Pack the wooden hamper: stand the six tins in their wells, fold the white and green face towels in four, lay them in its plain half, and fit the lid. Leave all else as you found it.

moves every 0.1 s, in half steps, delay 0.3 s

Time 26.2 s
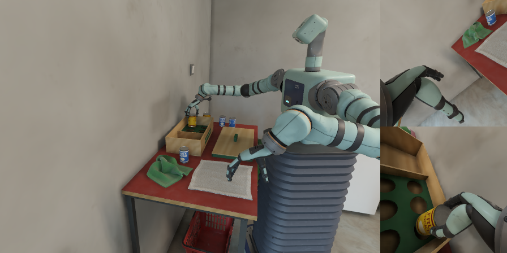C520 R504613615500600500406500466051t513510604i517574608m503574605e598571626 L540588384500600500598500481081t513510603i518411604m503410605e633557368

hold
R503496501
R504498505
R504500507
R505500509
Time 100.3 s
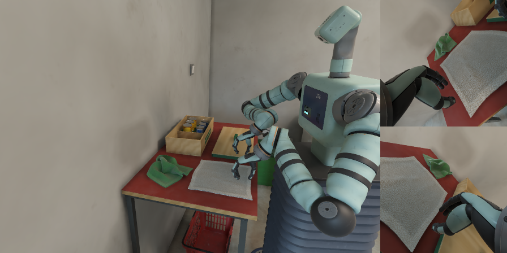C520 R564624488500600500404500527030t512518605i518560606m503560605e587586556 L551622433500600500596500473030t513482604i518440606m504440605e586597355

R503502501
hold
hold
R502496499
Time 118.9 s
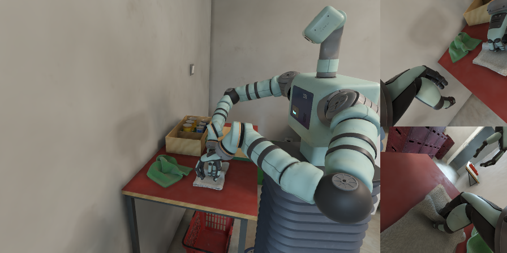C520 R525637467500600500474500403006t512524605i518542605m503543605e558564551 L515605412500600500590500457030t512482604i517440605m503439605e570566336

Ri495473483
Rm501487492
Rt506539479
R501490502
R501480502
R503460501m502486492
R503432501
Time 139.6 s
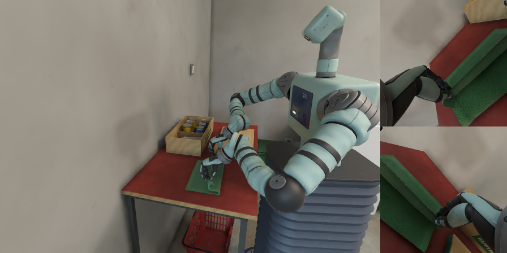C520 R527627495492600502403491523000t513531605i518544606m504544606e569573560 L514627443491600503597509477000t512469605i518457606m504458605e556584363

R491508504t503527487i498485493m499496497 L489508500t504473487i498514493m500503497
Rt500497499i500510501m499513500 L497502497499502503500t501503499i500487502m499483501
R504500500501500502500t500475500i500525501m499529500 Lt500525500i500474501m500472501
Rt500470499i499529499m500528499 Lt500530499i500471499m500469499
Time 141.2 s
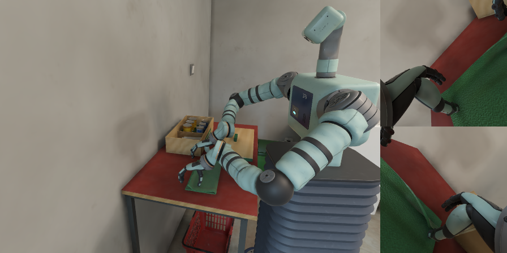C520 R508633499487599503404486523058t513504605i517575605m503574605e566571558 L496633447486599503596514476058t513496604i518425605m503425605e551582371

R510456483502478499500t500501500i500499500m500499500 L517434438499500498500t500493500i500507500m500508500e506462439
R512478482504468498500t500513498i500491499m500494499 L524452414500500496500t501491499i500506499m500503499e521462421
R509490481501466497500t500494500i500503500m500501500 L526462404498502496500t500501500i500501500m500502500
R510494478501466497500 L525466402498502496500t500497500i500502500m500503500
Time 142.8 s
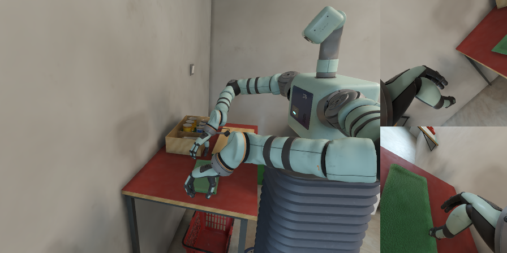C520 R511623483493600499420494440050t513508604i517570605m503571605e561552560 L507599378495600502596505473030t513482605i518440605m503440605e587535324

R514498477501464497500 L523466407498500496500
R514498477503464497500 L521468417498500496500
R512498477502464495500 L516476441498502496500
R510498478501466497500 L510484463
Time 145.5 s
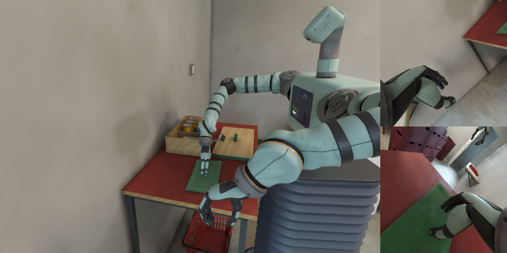C520 R517633467501600500477501403050t513508604i517570605m503571605e551550544 L515588345500600500596500472030t513482605i518440605m503440605e603516325

hold
hold
R501500502
R501502502
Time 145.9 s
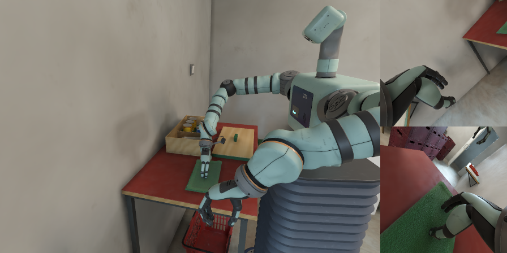C520 R517635467500600500477500403050t513508604i517570605m503571605e551552544 L515588345500600500596500472030t513482605i518440605m503440605e603516325

R503502501
R503504503
R503504503
R503504501
R503504501
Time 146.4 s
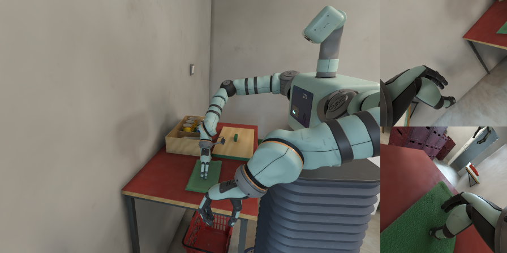C520 R517636467500600500477500403050t513508604i517570605m503571605e551553544 L515588345500600500596500472030t513482605i518440605m503440605e603516325

Rt500503500i500498500m500497500
Rt500506500i500495500m500495500
R503504503
R503504503i500495500m500495500
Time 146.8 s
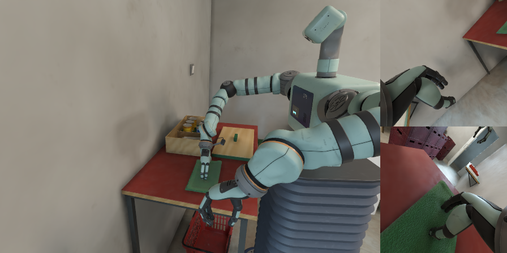C520 R517637467499600500477500403050t513508604i517570605m503570605e551553543 L515588345500600500596500472030t513482605i518440605m503440605e603516325

Rt500505500i500495500m500495500
Ri500495500
Ri500495500m500495500
Rt500505500i500495500
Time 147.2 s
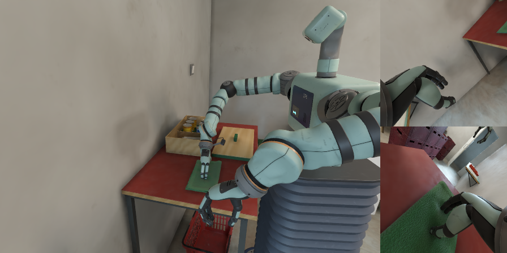C520 R517637467499600500477500403042t513511605i517566605m503566605e551553543 L515588345500600500596500472030t513482605i518440605m503440605e603516325

Ri500495500m500496500
Rt500505500i500494500m500496500
Rt500505500i500494500m500496501
Rt500505500i500494500m500496501
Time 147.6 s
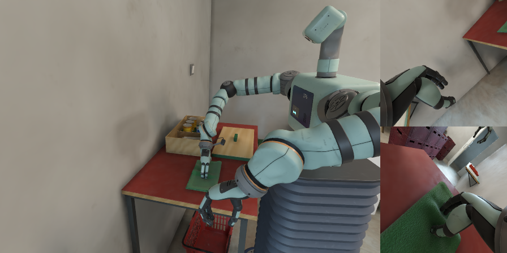C520 R517637467499600500477500403036t513513605i517562606m503562605e551553543 L515588345500600500596500472030t513482605i518440605m503440605e603516325

Rt500506500i500493500m500495500
R503506503t500506500i500493500m500494500
Rt500506500i500493500m500494500
R503504503t500507500i500492499m500495500
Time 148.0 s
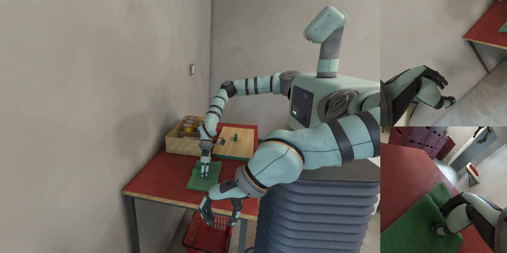C520 R517637467499600500477500403028t512516605i517556606m503557606e551553543 L515588345500600500596500472030t513482605i518440605m503440605e603516325

Rt501507500i500492499m500494500
Rt501507499i500492499m500494500
Rt501504499i500493499m500495500
Ri500493499m500494500
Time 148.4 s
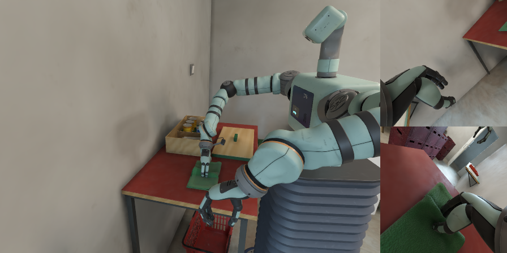C520 R517637467499600500477500403017t512521605i517549606m503551605e551553543 L515588345500600500596500472030t513482605i518440605m503440605e603516325

R503504503i500498499m500494499
Rm500494499
Rm500494500
Rm500498500
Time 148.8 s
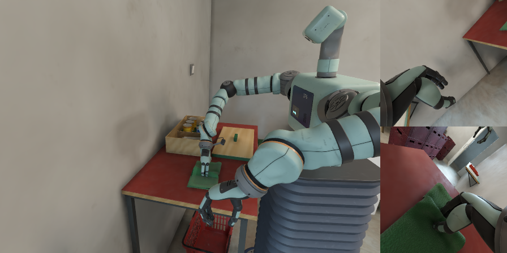C520 R517637467499600500477500403011t512521605i518544606m503545606e551553543 L515588345500600500596500472030t513482605i518440605m503440605e603516325

Rt502518495i499490496m501496497
Rt503532488i498481491m501492494
Rt505540480i498476486m501488492
hold
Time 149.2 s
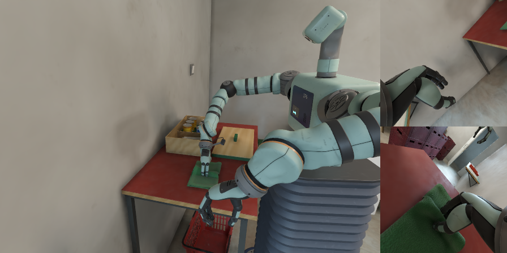C520 R517637467499600500477500403009t512522605i517544605m503542605e551553543 L515588345500600500596500472030t513482605i518440605m503440605e603516325

Ri497477486
Ri497476487m501487493
Rt505538480
R503496501i497475486m500486492
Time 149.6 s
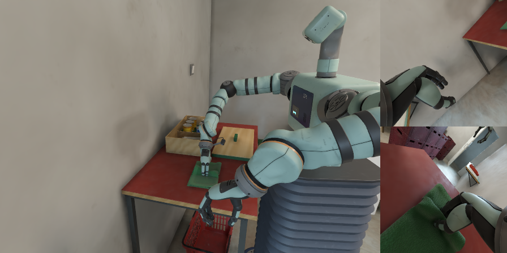C520 R517637467499600500477500403005t513525604i518543605m504542605e551553543 L515588345500600500596500472030t513482605i518440605m503440605e603516325

R503486503t505539479i497475485m502486492
R503472503t506540479m502485492
R503446503i497475485
R503422501
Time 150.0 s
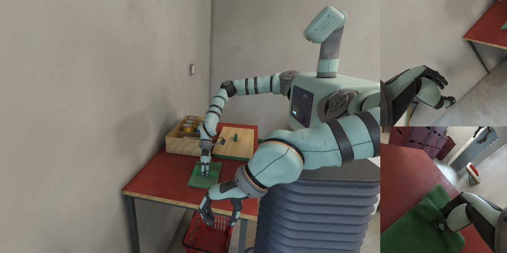C520 R517636467500600500477500403005t512524604i518542605m503542605e551553543 L515588345500600500596500472030t513482605i518440605m503440605e603516325

R503412501i497474485
R503410501t506541478m502485491e505442511
R498410505i496474484e507444512
R491416515t506542478m502485491
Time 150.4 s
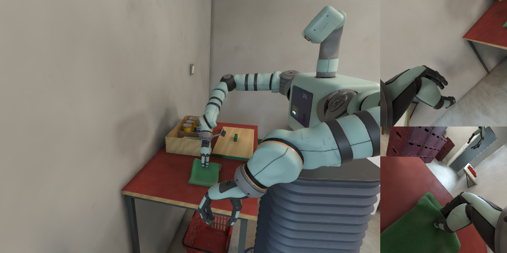C520 R517621467499600500477500403004t512524605i518541605m503541606e551542547 L515588345500600500596500472030t513482605i518440605m503440605e603516325

R475438537
R456458560t506543478m502485491
R444476572499502498500
R441488575
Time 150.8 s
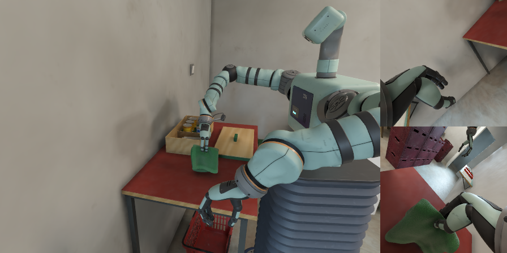C520 R514604471499600500477500403004t513523605i518540605m503540606e554533551 L515588345500600500596500472030t513482605i518440605m503440605e603516325

R441492575500502500500 L503498501
R443492575
R446494578501502502500t506543477e501514502
R453496579
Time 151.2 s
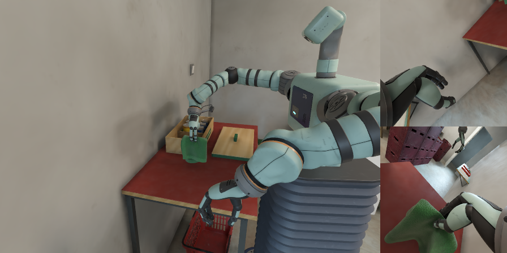C520 R502601485500600500476500403004t513524605i518540605m503541606e557536556 L515588345500600500596500472030t513482605i518440605m503440605e603516325

R473502573500502500500
R491508569
R504512566
R514514564e523522527
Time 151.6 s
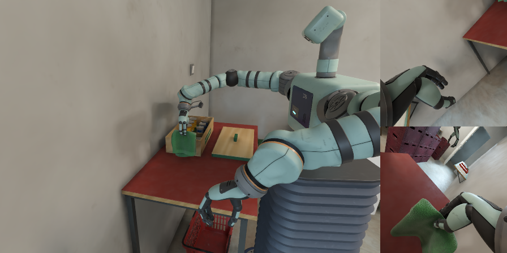C520 R490601504501600499475499403004t513524605i518540605m503541606e558541557 L515588345500600500596500472030t513482605i518440605m503440605e603516325

R518516562
R518518562
R517520560
R518522557
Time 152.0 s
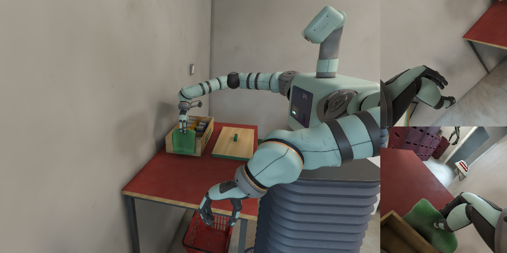C520 R492604518500600499475499403004t513524605i518540605m503541606e563545563 L515588345500600500596500472030t513482605i518440605m503440605e603516325

R518526557
R517530556e519528514
R517534554
R516536552
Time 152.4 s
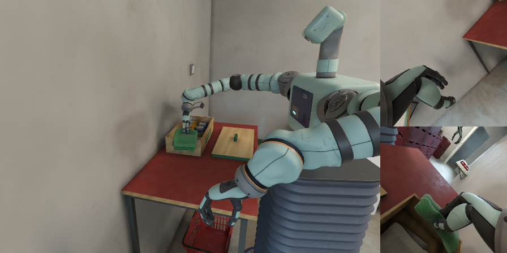C520 R496610531500600499475500403004t513524605i518540605m503541606e568548568 L515588345500600500596500472030t513482605i518440605m503440605e603516325

R515538550
R515538550e513534501
R516534552e511534500
R516528552e510532498
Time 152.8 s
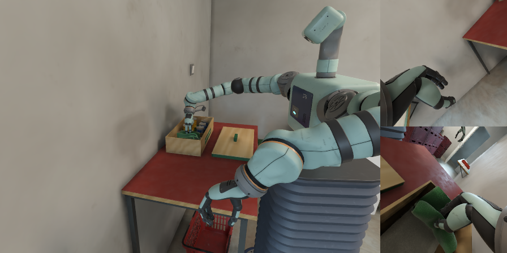C520 R499618542500600499475499403004t513524605i518540605m503541606e571555570 L515588345500600500596500472030t513482605i518440605m503440605e603516325

R515520546e508524499
R512512534t505542478e506518498
R508504518t504533486i498485492m501494495
Rt501510497i500507501m500511499
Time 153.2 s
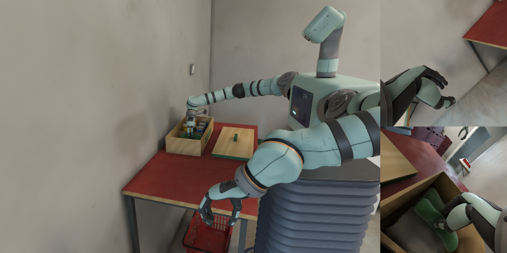C520 R502625553500600499475499403004t513524605i518540605m503541606e574561571 L515588345500600500596500472030t513482605i518440605m503440605e603516325

Rt500492499i500521500m500522499
Rt500487499i500521500
Rt500485500i499521498m500517499
Rt500492500i500510499m500507500
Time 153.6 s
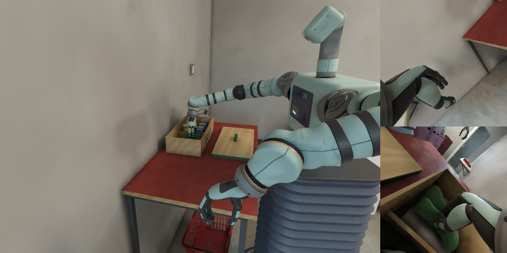C520 R502626556500600499475499403012t513526604i518549606m503551606e574562571 L515588345500600500596500472030t513482605i518440605m503440605e603516325

Rt500498500i500502500
Rt500501500m500499500
Rm500499500
hold
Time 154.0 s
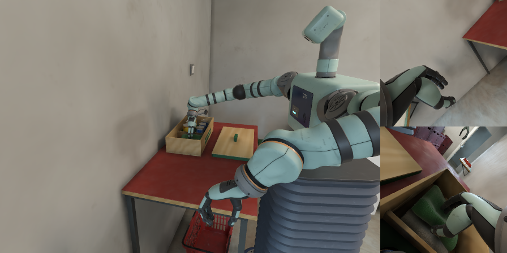C520 R502626556500600499475500403041t512512604i518567605m503566605e574562571 L515588345500600500596500472030t513482605i518440605m503440605e603516325

hold
hold
hold
R502496499
hold
R502496499
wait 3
Re503512497
Re504526494
Re505532491
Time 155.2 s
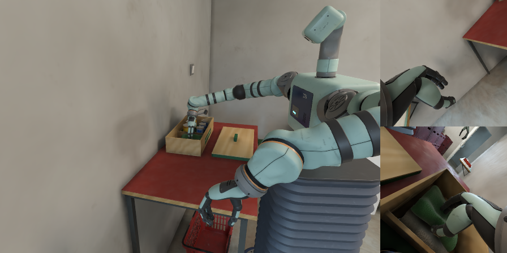C520 R502626555500600499475500403039t513514604i518565605m503565605e574562571 L515588345500600500596500472030t513482605i518440605m503440605e603516325

Re503532488
Re503530486
hold
hold
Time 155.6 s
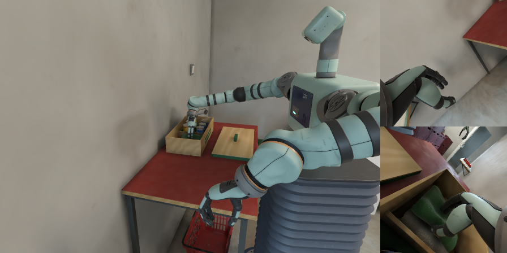C520 R502626555500600499475499403039t513514604i518565605m503565605e576568569 L515588345500600500596500472030t513482605i518440605m503440605e603516325

hold
R502494499
R502482499
R503466501
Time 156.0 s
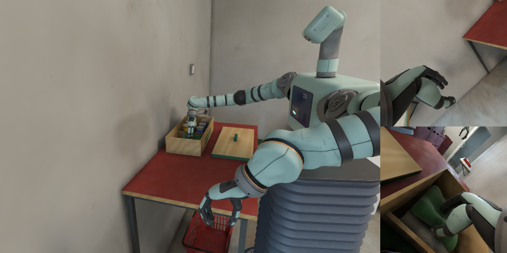C520 R502626555500600499475500403039t513514604i518565605m503565605e576571568 L515588345500600500596500472030t513482605i518440605m503440605e603516325

R503444501
R504424500t500497500i500503500m500503500
R515418500501500502500t500492500i500509500m500509500
R533424501502500504500t500486500i500514500m500514500
